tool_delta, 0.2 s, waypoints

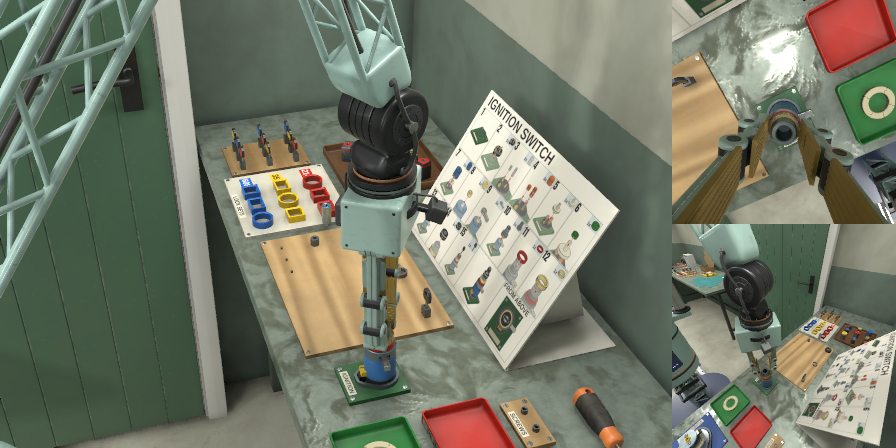R 51 834 1000, 0 100 0, -30 0 -95, 39. Base. Camera 938, -1 55 83, 100 2 0

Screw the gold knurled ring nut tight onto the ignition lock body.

R500500500500500542494
